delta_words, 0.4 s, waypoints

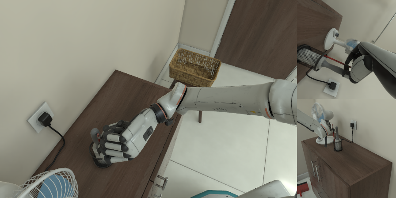R -138 597 284, -96 27 10, -10 0 -99, 0, tips 25 56 155, 26 76 156, 9 63 91, -14 60 82, -31 58 74. Camera 797, 3 80 60, 100 -3 0

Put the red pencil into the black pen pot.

R down 52 away 1 tipaway 0 open 1t500502499i500496498m500499501r501500500l501500500
